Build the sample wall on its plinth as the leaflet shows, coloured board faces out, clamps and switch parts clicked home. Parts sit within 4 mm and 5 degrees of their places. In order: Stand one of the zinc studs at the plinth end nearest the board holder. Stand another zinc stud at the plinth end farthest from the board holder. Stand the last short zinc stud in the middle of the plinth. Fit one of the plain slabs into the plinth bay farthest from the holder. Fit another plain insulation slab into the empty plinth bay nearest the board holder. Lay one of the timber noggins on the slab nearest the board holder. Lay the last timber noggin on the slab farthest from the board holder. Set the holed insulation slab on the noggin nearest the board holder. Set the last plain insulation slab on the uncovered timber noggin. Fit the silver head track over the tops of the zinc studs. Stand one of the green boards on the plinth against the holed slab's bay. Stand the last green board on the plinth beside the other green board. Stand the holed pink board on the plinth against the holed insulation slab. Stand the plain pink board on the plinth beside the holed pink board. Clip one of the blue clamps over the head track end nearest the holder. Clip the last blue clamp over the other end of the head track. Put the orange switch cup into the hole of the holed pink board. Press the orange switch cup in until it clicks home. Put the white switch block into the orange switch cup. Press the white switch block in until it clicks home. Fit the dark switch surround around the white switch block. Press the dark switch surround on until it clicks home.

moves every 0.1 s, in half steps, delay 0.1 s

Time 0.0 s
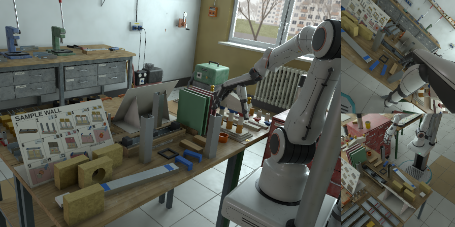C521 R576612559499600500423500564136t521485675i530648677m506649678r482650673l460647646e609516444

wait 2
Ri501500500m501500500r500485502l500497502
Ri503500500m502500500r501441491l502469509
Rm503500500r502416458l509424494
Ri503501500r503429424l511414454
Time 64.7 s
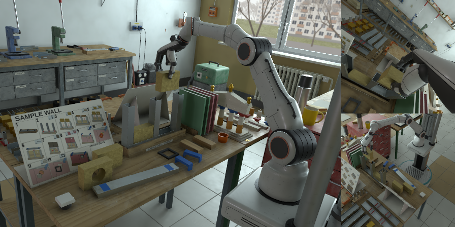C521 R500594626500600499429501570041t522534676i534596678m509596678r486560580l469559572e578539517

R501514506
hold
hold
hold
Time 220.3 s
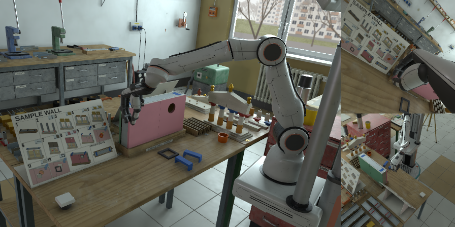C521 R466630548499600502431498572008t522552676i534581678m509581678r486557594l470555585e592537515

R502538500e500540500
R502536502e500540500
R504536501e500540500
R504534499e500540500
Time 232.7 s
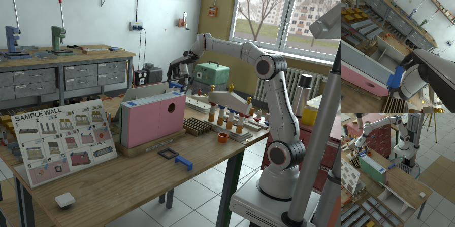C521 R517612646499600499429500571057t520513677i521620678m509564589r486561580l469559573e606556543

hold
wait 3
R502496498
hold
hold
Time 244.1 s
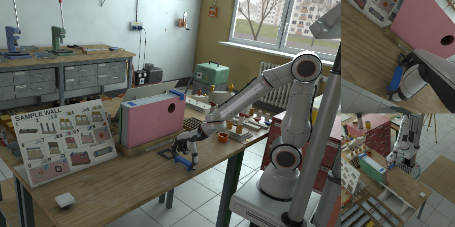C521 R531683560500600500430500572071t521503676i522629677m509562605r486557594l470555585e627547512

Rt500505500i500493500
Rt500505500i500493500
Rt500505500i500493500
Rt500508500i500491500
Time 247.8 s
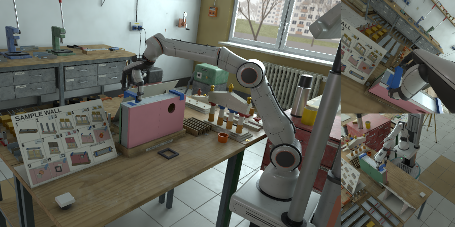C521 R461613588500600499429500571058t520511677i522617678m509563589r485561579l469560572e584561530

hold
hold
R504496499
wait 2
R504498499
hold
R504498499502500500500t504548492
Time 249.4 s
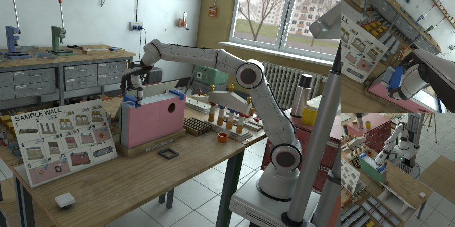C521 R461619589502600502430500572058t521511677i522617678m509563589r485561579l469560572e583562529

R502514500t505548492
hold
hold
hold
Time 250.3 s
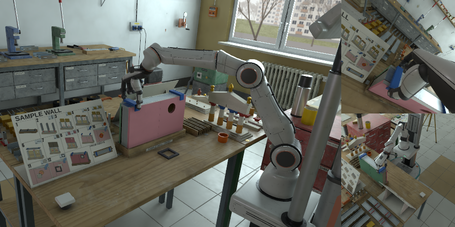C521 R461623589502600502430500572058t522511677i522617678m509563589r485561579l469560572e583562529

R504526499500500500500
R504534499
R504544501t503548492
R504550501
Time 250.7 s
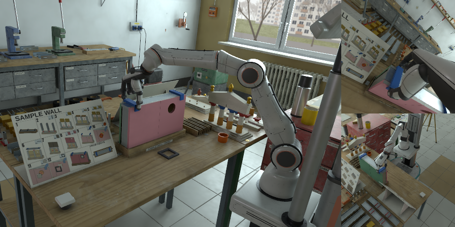C521 R461624589501600503430499572058t522511677i522617678m509563589r485561579l469560572e584561529

R502550502
hold
hold
R502552502
R502556502
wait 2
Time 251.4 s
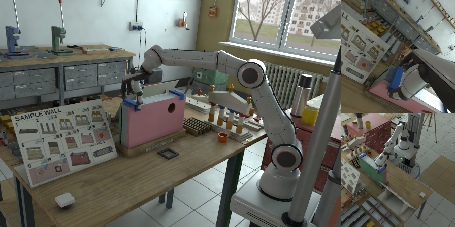C521 R461624589500600502430499572058t522511676i522617677m509563589r485561579l469560572e584561529

R504534499
R504514499
R502502502
R502494502
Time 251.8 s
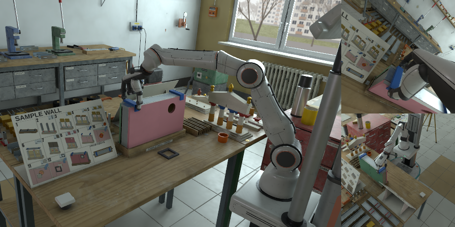C521 R461624589502600502430500572058t522511677i522617678m509563589r485561579l469560572e583562529

R502490502
R502486502
hold
R504492499
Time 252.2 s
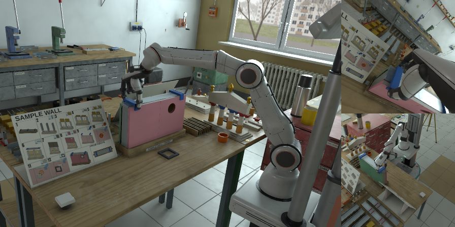C521 R461623589502600502431500572058t522510677i522617678m509563589r485561579l469560572e583562530

hold
hold
hold
R504504499t501525498i501476497
R504510499t499500500i500499500
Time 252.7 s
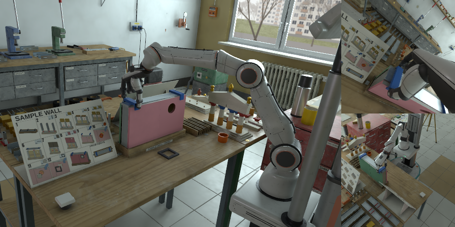C521 R461622589502600502430500572058t522510677i522617678m509563589r485561579l469560572e583562529

R504508499t500499500i500501500
Rt500499500i500501500
Rt500499500i500502500
Rt500498500i500502500
Rt500495500i500508500m500499506r500498505l501498505
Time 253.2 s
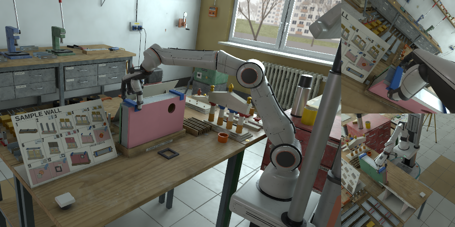C521 R461624589502600502430500572063t522507677i522620678m509563589r485561579l469560572e584561529

Rt500494500i500511500m500499508l500498504
Rt500496500i500508500m500501510r500498510l501497508
Rt500499500m500500509r500499507l500499505
R502492500m500499508r500500505l500500504
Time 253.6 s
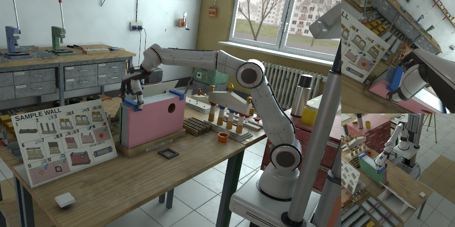C521 R461624589502600502430500572074t522502677i522630678m509563598r485558587l469557579e583562529

R502464500t500501500r500500503l501500502
R504440499i499500500m500500503r500500503l501500502
R504452499l501500502
R504484499m500500501r500499502l501500502
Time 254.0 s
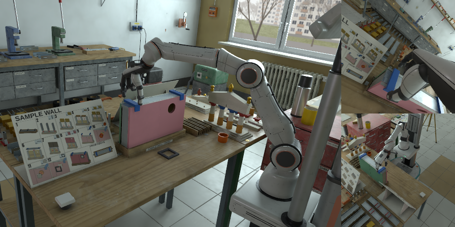C521 R461616589502600502430500572072t521502677i521630678m509562605r486558592l469556582e583562529

R502500500r500499502
Rl501499501
R507494503t500503500i500496500l501499501
R532468507t500509500i500490500
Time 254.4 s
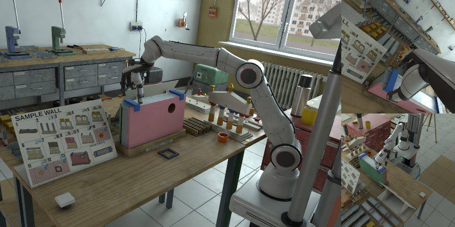C521 R461615588502600502430500572072t521502677i521630678m509562606r486557594l470556584e583562529

R562444513t500513500i500486500
R590450520t499512500i500494500
R605480523t499504500i500495500
R609502524502504498500t500503500
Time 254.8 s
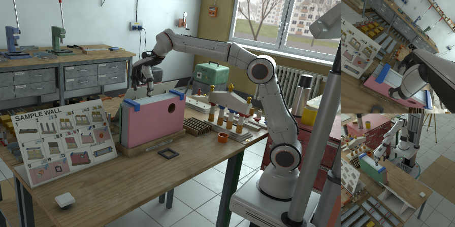C521 R476607592502600502430499572053t521516677i521618678m509562606r486557594l470555584e593556528

R609508524501506496500t501503500i501494500m500500499r500500499
R607514522503508495500t501517499i501482499m500500496r500501496l500501497
R605518525505510495500t500502500i500497500m499500500r500500499l500500501
R603522523505510493500t500497500i500505500m500500501r500500501l500500501
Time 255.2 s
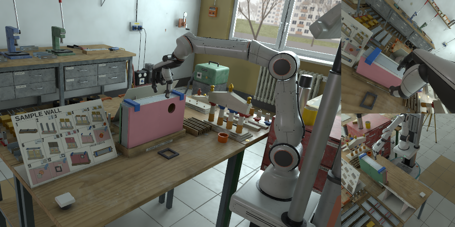C521 R499609598503600504434499575038t522525676i522606677m509562603r486557592l470556583e611549522

R603526525503510493500
R602530527503510493500
R600532530505512493500
R596536531505512493500
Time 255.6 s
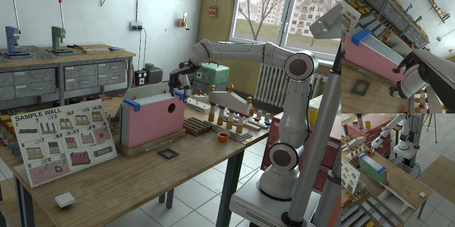C521 R522616604506600506440499580049t522518677i522615678m509562605r486557594l469556585e624547515

R597540533505510493500
R593544535505510493500
R592546538505510493500
R588548540505510493500
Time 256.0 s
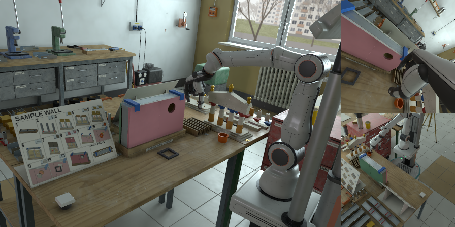C521 R543625611511599509446498584049t522518677i522615678m509562605r486557594l469556585e631547509

R588552540503512493500
R582554540503512493500
R581558542505510493500
R579560545505510493500
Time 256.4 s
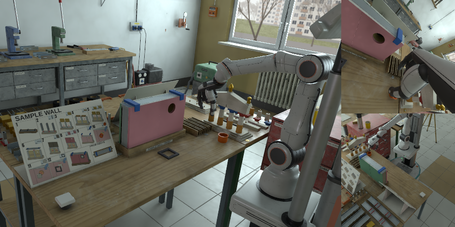C521 R562636621515598509453499588049t522518677i522615678m509562605r486557594l469556585e632547507

R577562545505510495500
R575564543505510495500
R574566541505510493500
R572570540505510493500
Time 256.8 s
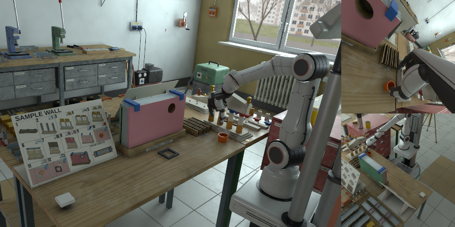C521 R579651630519598510460498592049t522518677i522615678m509562605r486557594l469556585e630547511

R566574539505508495500
R549572530
R530562518
R516536509
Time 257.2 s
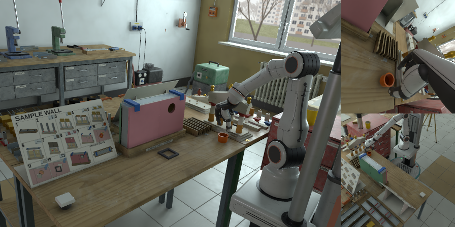C521 R592667638522597511464498593049t522518677i522615678m509562605r486557594l469556585e626547520

R505510503
hold
hold
hold
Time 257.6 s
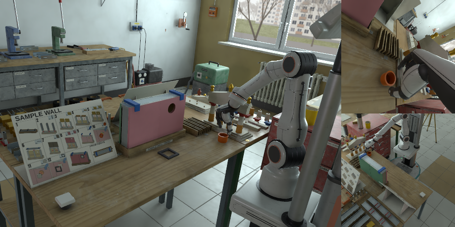C521 R593670639523597512464497593049t522518677i522615678m509562605r486557594l469556585e625548523

hold
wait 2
R498500500
hold
hold
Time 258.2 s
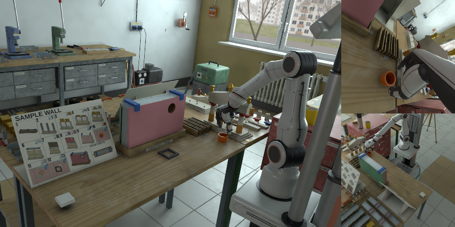C521 R593670639523597512464497593049t522518677i522615678m509562605r486557594l469556585e625548523

R500498498
hold
R500502500
R500520500
R500536498
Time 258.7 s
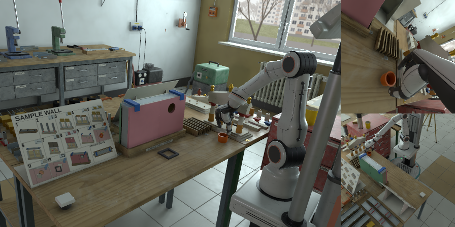C521 R593670639523597512464497593049t522518677i522615678m509562605r486557594l469556585e625548523

R500542498
R500534498
R500518498
hold
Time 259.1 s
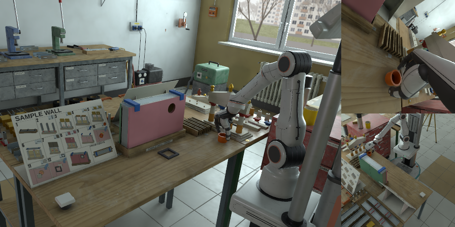C521 R592679639523597511464497593049t522518677i522615678m509562605r486557594l469556585e623549528

hold
hold
Rt500505500i500497500
Rt500510500i500492500
Rt500513500i500488500
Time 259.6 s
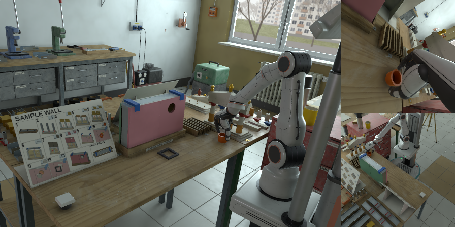C521 R592679639523597512464497593046t522520677i522613678m509562605r486557594l469556585e622549529

Rt500511500i500489500
Rt500501500i500499500r500500499l501500499
Rt500503499i500496499m500500496r500500496l501500496
R500494500
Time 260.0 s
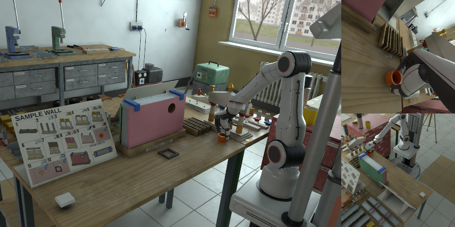C521 R592679639523597512464497593037t522527677i521607678m509562605r486557593l470556584e623549529

R500474498500504500500t500507499i500493499m500500495r500500496l501501496
R497452495498508502500m500500495r500500496l501501496
R484442481494516509500i501494500r500500496
R472446465487524515500m500500496r500501496l500501497
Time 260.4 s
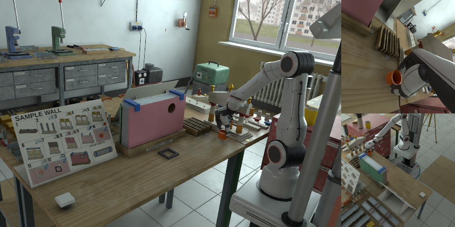C521 R591672638521597510469497595036t522527676i521606677m509562598r486557588l470557579e624548525

R461452451481524518500m500500496r500501496l500501497
R453460444480522521500
R455470442476522520500m500501496r500501497l500501498
R462478447472520520500
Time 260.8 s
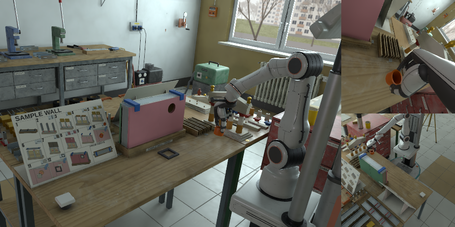C521 R582662626508600495486506599035t522528676i522606678m509562594r486558583l470558575e627547516

R468486456471518518500r499502498l500501499
R473492461469518519500
R478496466469518517500
R484498473469518517500
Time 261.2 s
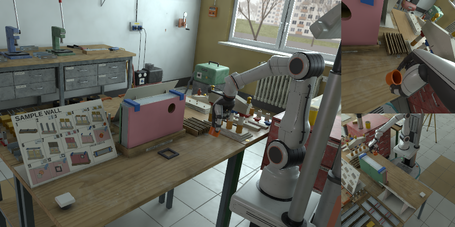C521 R574659615492596474498526596036t521528676i522606678m509563591r486559581l469559574e627547515

R487498478468518515500
R490502484468520515500
R494502489470520514500
R494502493470520514500
